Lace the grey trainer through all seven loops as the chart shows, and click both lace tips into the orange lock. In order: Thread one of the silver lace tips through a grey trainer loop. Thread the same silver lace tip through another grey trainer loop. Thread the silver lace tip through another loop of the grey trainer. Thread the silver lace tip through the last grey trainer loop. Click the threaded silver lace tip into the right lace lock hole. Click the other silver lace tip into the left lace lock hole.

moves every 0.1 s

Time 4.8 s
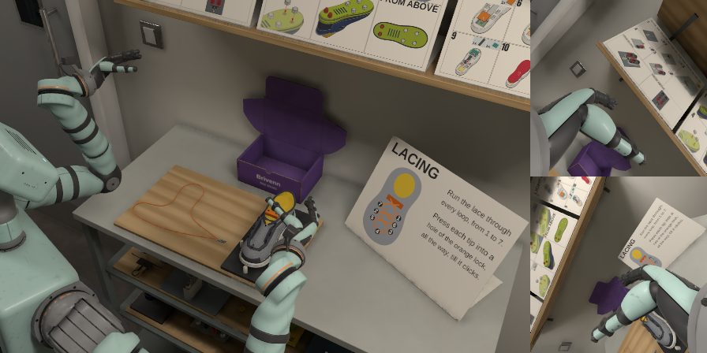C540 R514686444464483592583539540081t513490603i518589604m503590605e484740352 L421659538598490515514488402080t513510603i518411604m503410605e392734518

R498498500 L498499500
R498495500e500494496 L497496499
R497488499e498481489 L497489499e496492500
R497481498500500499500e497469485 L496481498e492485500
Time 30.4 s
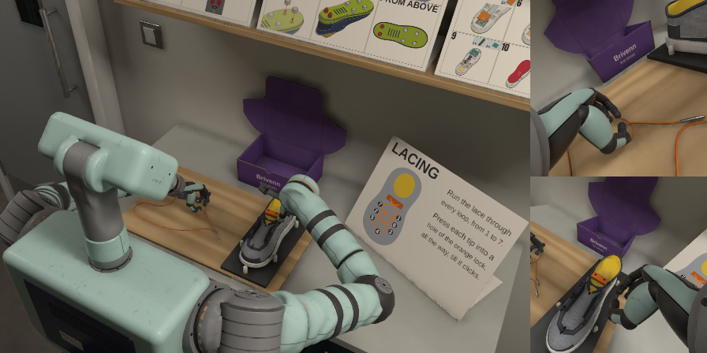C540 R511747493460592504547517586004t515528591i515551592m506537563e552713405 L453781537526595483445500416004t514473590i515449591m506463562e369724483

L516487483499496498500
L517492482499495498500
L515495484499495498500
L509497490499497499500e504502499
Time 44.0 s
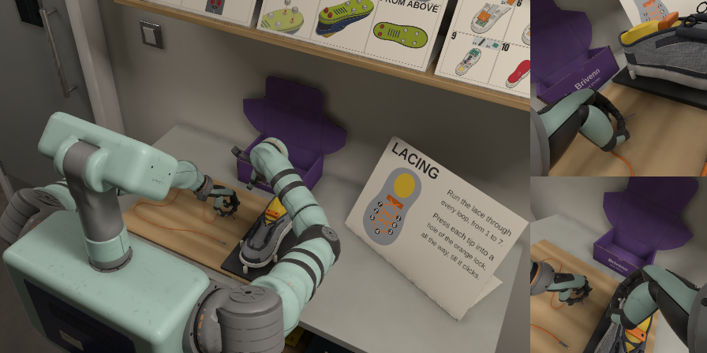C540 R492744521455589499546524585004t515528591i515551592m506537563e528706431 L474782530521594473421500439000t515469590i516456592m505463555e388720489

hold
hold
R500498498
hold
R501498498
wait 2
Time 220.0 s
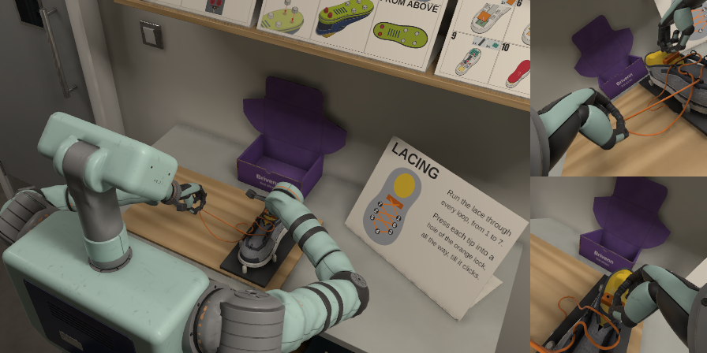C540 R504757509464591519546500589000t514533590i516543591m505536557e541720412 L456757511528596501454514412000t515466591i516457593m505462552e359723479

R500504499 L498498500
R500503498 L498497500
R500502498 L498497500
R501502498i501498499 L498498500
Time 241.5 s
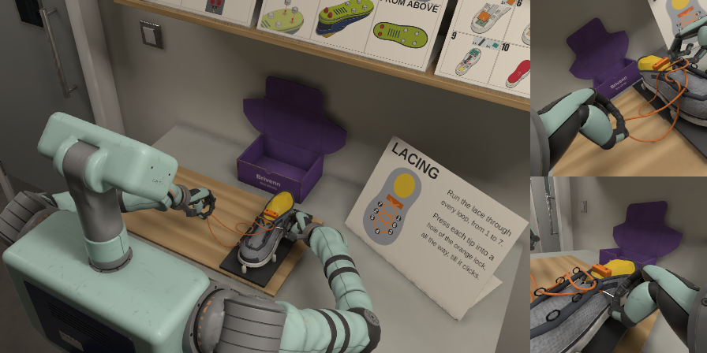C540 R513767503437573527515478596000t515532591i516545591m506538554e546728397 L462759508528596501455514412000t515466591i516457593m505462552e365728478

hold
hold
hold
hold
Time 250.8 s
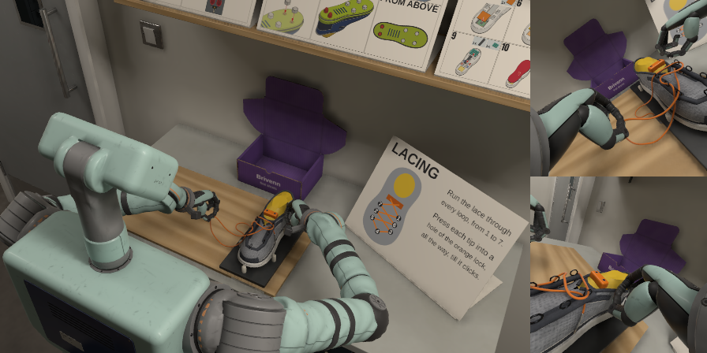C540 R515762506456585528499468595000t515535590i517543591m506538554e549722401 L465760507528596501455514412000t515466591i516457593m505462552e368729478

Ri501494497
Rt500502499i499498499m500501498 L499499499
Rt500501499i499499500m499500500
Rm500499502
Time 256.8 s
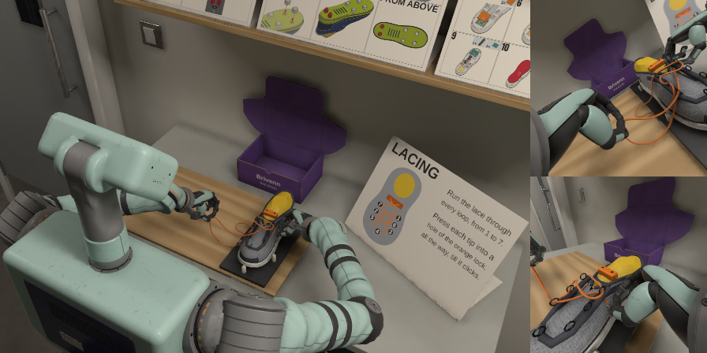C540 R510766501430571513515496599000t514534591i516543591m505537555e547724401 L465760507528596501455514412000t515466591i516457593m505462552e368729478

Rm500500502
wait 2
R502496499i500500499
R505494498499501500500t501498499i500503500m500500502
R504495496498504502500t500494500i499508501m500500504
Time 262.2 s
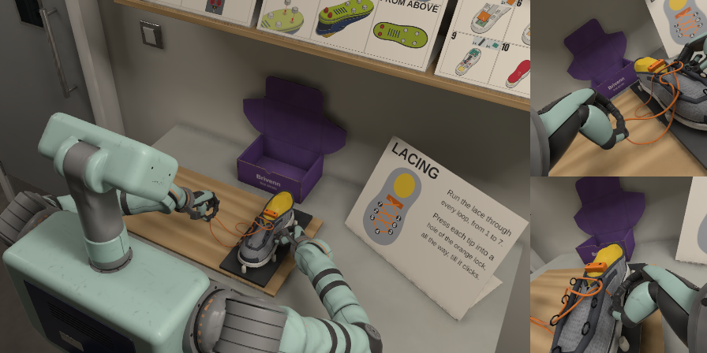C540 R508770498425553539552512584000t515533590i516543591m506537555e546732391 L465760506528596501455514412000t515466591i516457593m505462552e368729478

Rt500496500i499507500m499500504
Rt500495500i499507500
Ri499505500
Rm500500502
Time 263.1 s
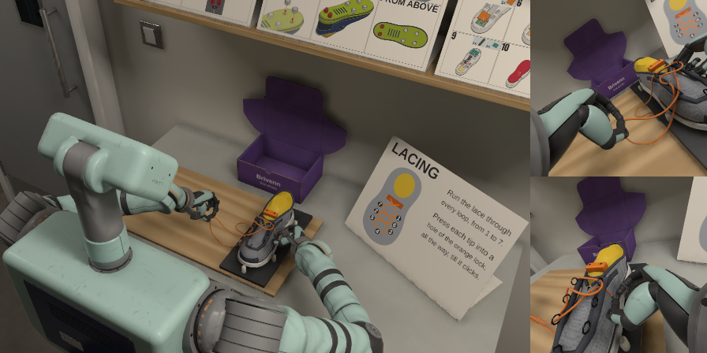C540 R508770498424552539551512585003t514528590i515551592m505537561e547731391 L465760506528596501455514412000t515466591i516457593m505462552e368729478

R500499498504498503500m500500501
R499499498504498502500
R497500499
R496500500
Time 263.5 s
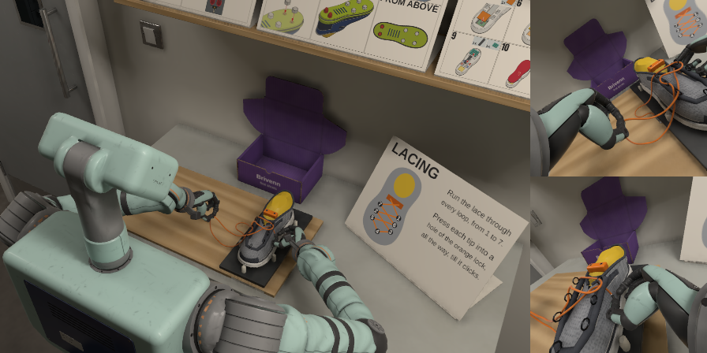C540 R507770498421547540549509587003t514528590i515551592m505537562e548729391 L465760506528596501455514412000t515466591i516457593m505462552e368729478

R496500501
hold
R498499499
Rt500500501
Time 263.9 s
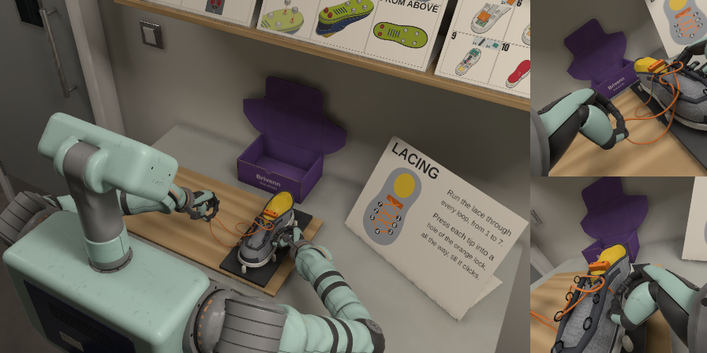C540 R506770498421547540549508587003t514528590i515551591m505537562e547730392 L465760506528596501454514412000t515466591i516457593m505462552e368729478

hold
hold
hold
R498499500
hold
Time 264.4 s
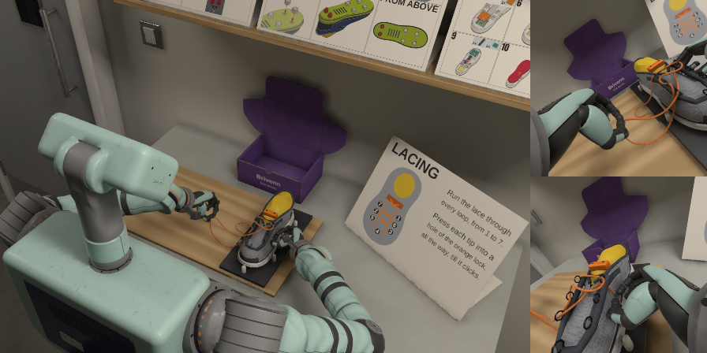C540 R506770498421547540549509587003t515529590i515551591m505537562e547730392 L465760506528596501454514412000t515466591i516457593m505462552e368729478

hold
Rt500501501i500497500
Rt500504500i500495500
hold
Ri501495500
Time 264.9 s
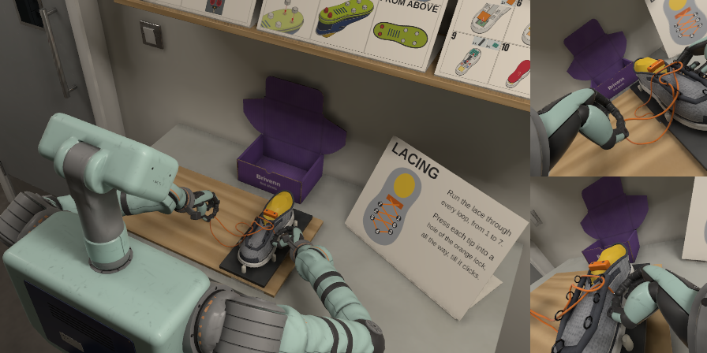C540 R506770498421547540549509587000t515531590i515547592m505537562e547730392 L465760506528596501455514412000t515466591i516457593m505462552e368729478

Rt500503501i501495500
hold
R497498500500500500500t500499500i500499500
Rt500501498i500498498
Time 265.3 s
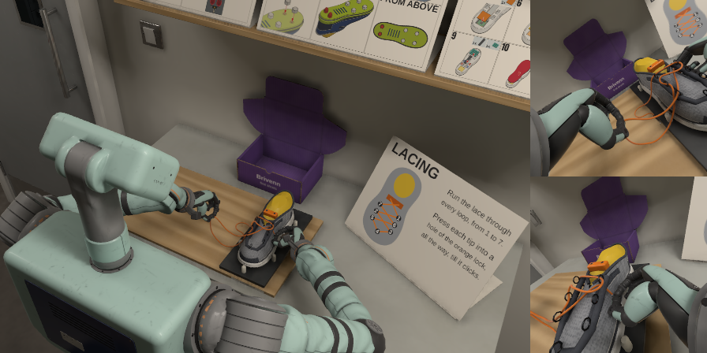C540 R507770499421547540549509587000t515532591i516545592m505537562e547730392 L465760506528596501454514412000t515466591i516457593m505462552e368729478

Rt501504497i501495497m500500497
Rt501505497i501494497
hold
Rt501506497m500500497
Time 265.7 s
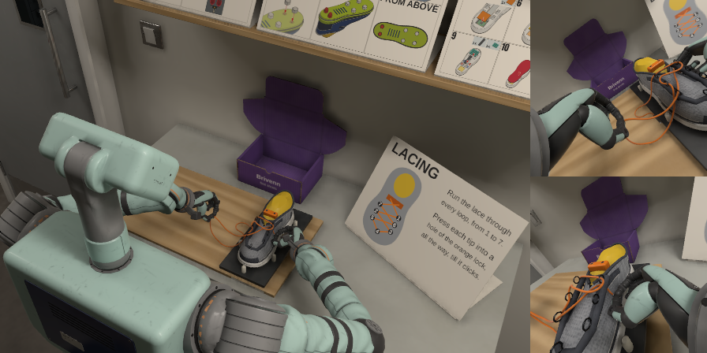C540 R506770499421547540549509587000t515532590i516545591m505537559e547730392 L465760506528596501454514412000t515466591i516457593m505462552e368729478

R497499499
Rm500500497
hold
Rm500500498
hold
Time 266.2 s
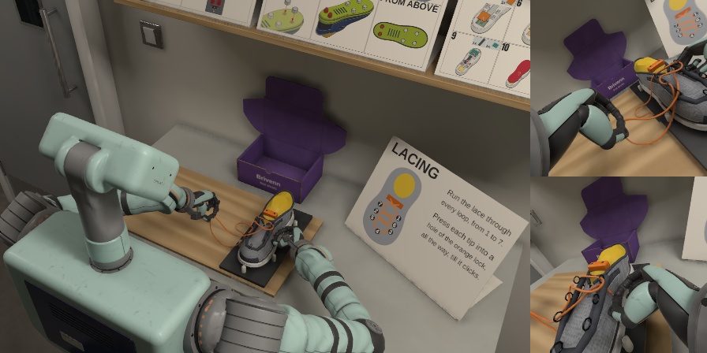C540 R506770499421547540549509587000t515532590i516545591m505537556e547730392 L465760506528596501454514412000t515466591i516457593m505462552e368729478

Rm500500498
R499498499
R500497498
R501496497t501505498i501495498m500501498
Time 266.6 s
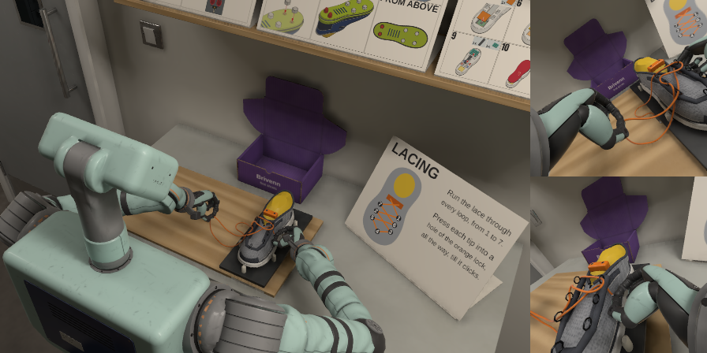C540 R507770498421547540549509587000t514532590i516545592m505537554e547730392 L465760506528596501455514412000t515466591i516457593m505462552e368729478

R502497497t501503498i501497498m500501499
Rt501502499i500498499m500500501
R500498499
Rm500499502
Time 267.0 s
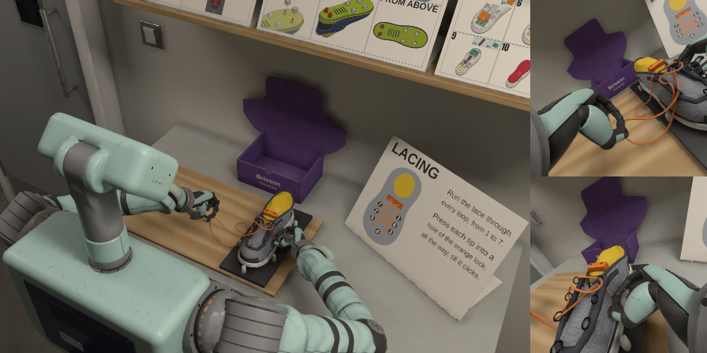C540 R507770498421547540549509587000t515532590i516545592m505537554e548729391 L465760506528596501455514412000t515466591i516457593m505462552e368729478

Rm500500502
hold
R500498499
hold
hold
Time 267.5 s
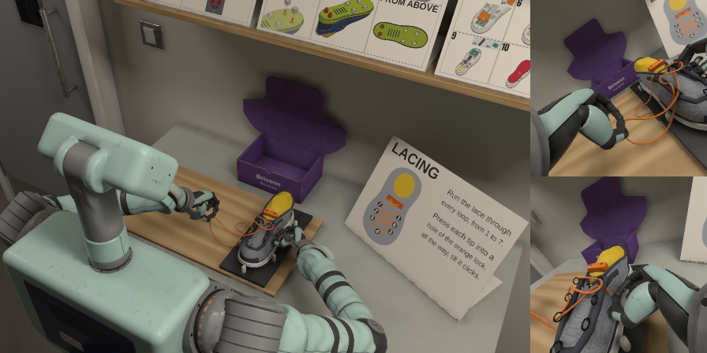C540 R507770498421547540549509587000t515532590i516545592m505537556e548729391 L465760506528596501455514412000t515466591i516457593m505462552e368729478

R500497500500498497500t501504498i501496498
R501496501499495493500t500505498m500500499
R502496502499493490500i501495497m500500498
R502496502500492489500
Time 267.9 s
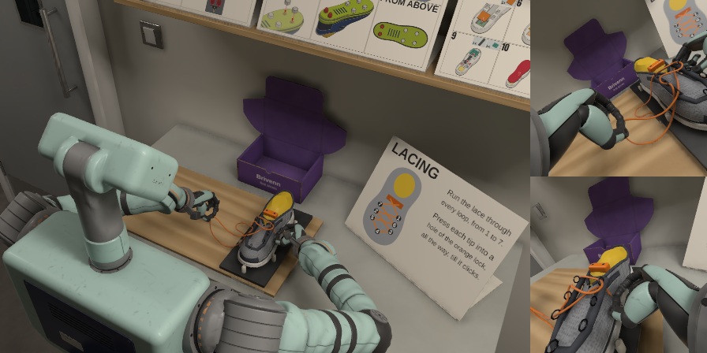C540 R508769499423554535544505590000t515532590i516545592m505537555e551724395 L465760506528596501455514412000t515466591i516457593m505462552e368729478

R502495502499492488500m500500498
R502494502499492487500
R501494502500492487500
R501494503500492487500t501505497
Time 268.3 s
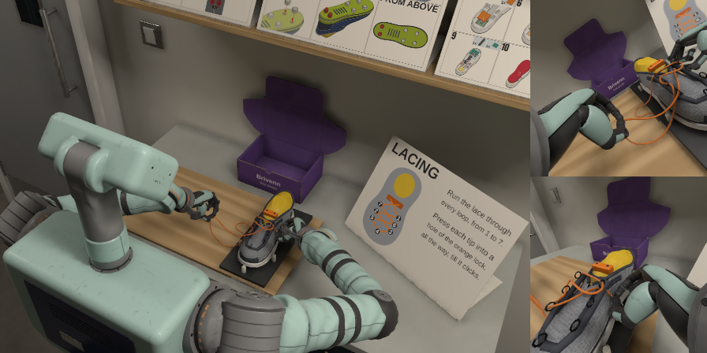C540 R509768500431568526533498594000t514532590i516545592m505537553e553717400 L465760506528596501455514412000t515466591i516457593m505462552e368729478

R501494503499492487500
R501495503499492487500
R501495503500493487500
R501494503501494487500
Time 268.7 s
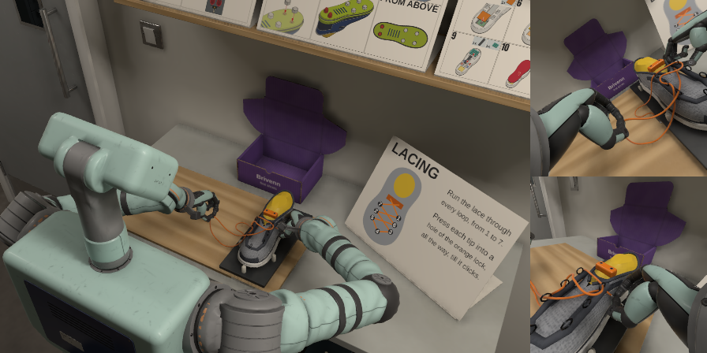C540 R511767502444581518521493598000t514532590i516545592m505537553e554711405 L465760507528596501455514412000t515466591i516457593m505462552e368729478

R501493503501494486500
R500493502501494486500
R499493502501495486500
R500494501502497486500
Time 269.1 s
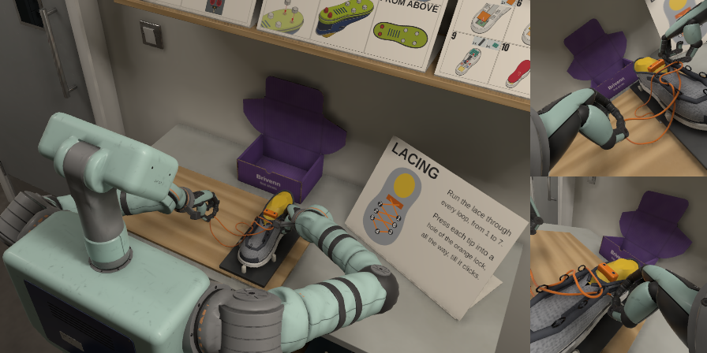C540 R511765503461591515510488599000t514532590i516545592m505537553e553708407 L465760506528596501455514412000t515466591i516457593m505462552e368729478

R500493501503497485500
R500492501503498486500
R500493501503498488500
R501494500503499490500
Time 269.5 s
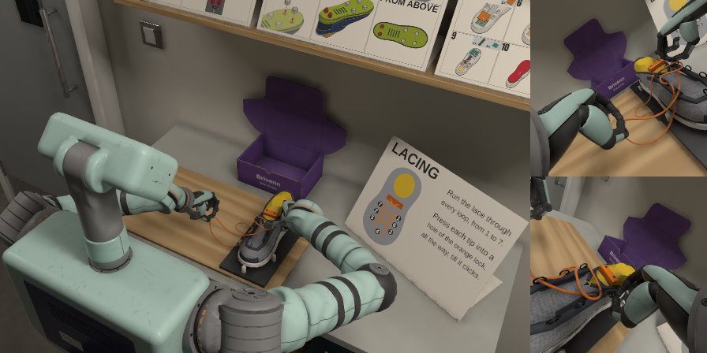C540 R512763504480596519503482598000t515532590i516544592m505537553e552708408 L465760506528596501455514412000t515466591i516457593m505462552e368729478

R501496500502500493500
R500498499500500498500
Rt501506497i501495497
Rt501507496i501494496
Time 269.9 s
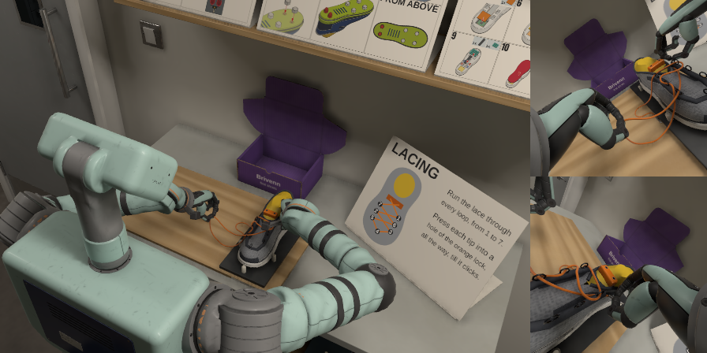C540 R512762504485597520502480598000t515532590i516544592m505537553e552709408 L465760506528596501455514412000t515466591i516457593m505462552e368729478

Rt501506497i501495497
hold
Rt501507496i501494496
Rt501508496i501493496
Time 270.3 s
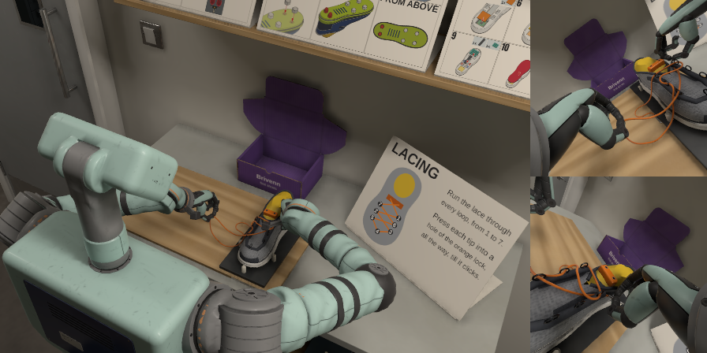C540 R512762504485597520502480598000t515532590i516544592m505537553e552709408 L465760506528596501455514412000t515466591i516457593m505462552e368729478

Rt501510495i502492495
Ri502491494
Rt501512494i502490494
Ri502490493
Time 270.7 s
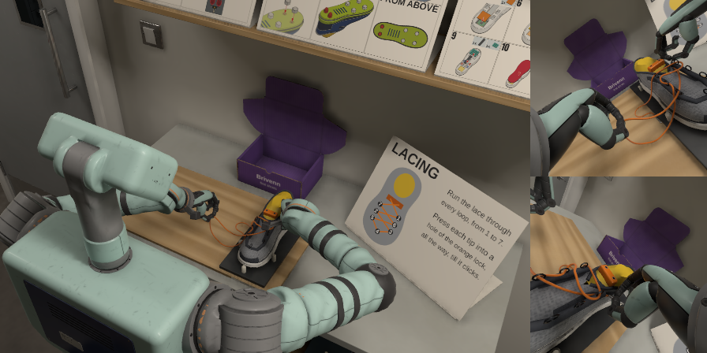C540 R512762504485597520502480598000t515532591i516544592m505537553e552709408 L465760506528596501455514412000t515466591i516457593m505462552e368729478

hold
Rt501511493
Rt501510494i501491494
hold
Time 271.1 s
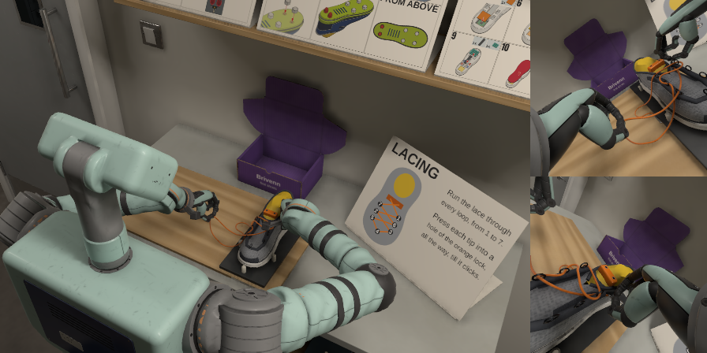C540 R512762504485597520502480598000t515532591i517545592m505537553e552709408 L465760506528596501455514412000t515466591i516457593m505462552e368729478

Rt500507496i500493496
Rt500505497i500495497
hold
hold
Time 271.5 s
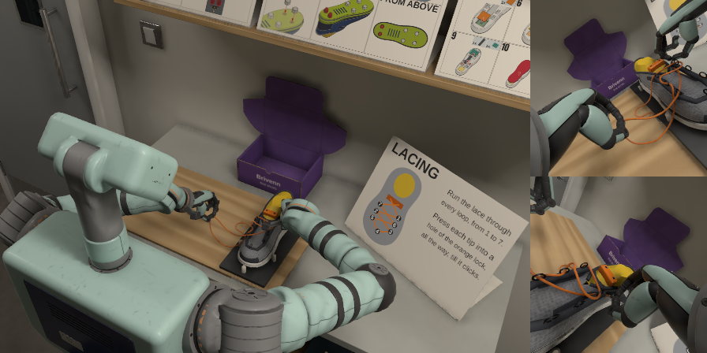C540 R512762504485597520502480598000t514532591i516545592m505537553e552709408 L465760506528596501455514412000t515466591i516457593m505462552e368729478

hold
hold
hold
hold
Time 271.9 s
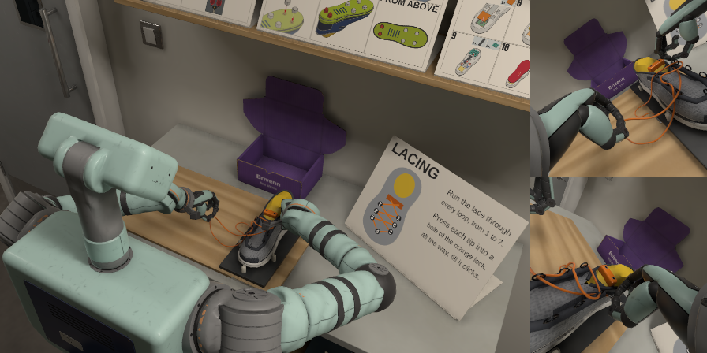C540 R512762504485597520502480598000t515532591i516545592m505537553e552709408 L465760506528596501455514412000t515466591i516457593m505462552e368729478

hold
hold
hold
hold
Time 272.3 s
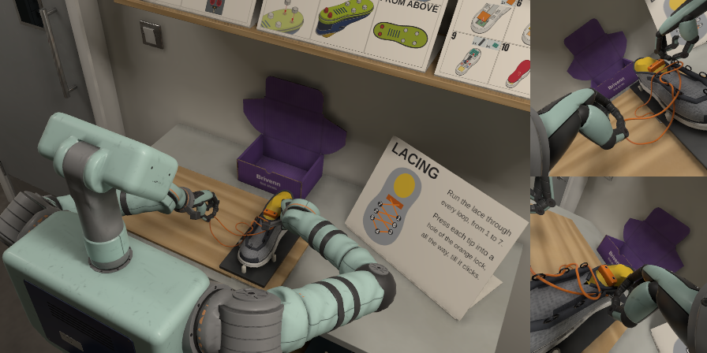C540 R512762504485597520502480598000t515532591i516545592m505537553e552709408 L465760506528596501455514412000t515466591i516457593m505462552e368729478

hold
hold
hold
hold
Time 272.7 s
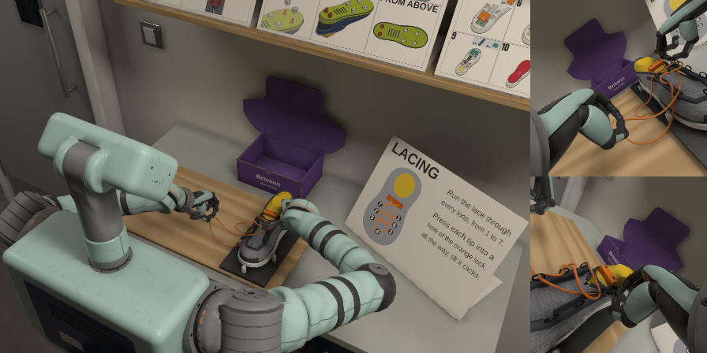C540 R512762504485597520502480598000t515532591i516545592m505537553e552709408 L465760506528596501455514412000t515466591i516457593m505462552e368729478

hold
hold
hold
hold
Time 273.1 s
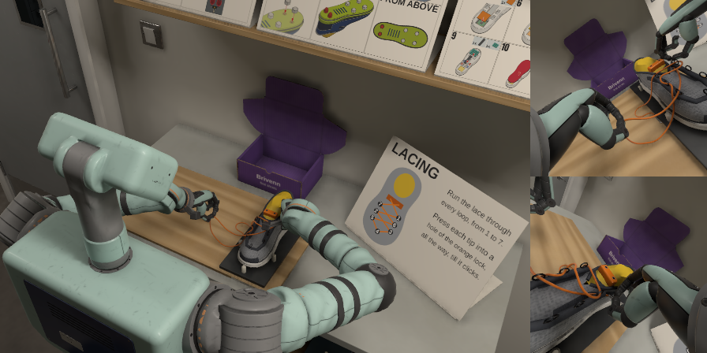C540 R512762504485597520502480598000t515532591i516545592m505537553e552709408 L465760506528596501455514412000t515466591i516457593m505462552e368729478

hold
hold
hold
hold
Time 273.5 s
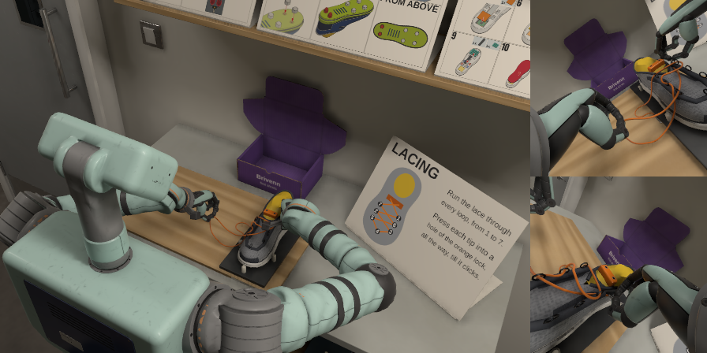C540 R512762504485597520502480598000t515532591i516545592m505537553e552709408 L465760506528596501455514412000t515466591i516457593m505462552e368729478

hold
hold
hold
hold
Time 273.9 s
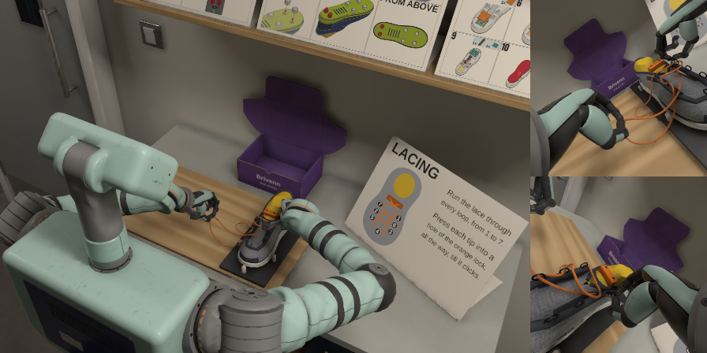C540 R512762504485597520502480598000t515532591i516545592m505537553e552709408 L465760506528596501455514412000t515466591i516457593m505462552e368729478

hold
hold
hold
hold
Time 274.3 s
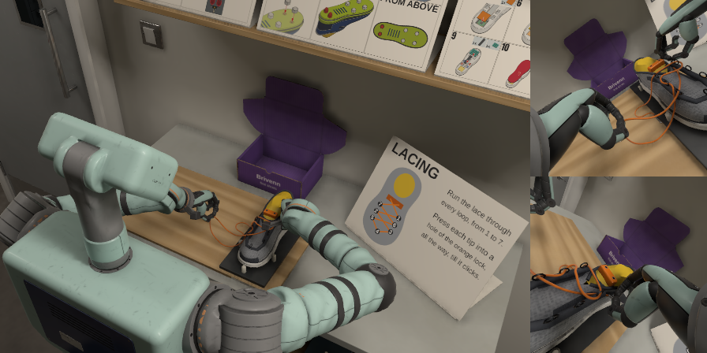C540 R512762504485597520502480598000t515532591i516545592m505537553e552709408 L465760506528596501455514412000t515466591i516457593m505462552e368729478

hold
hold
hold
hold
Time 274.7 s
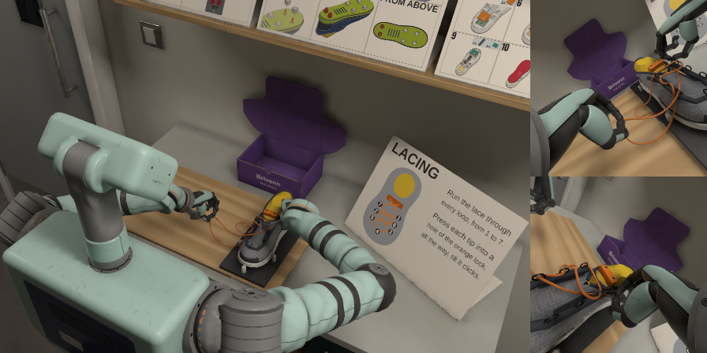C540 R512762504485597520502480598000t515532591i516545592m505537553e552709408 L465760506528596501455514412000t515466591i516457593m505462552e368729478

hold
hold
hold
hold
hold
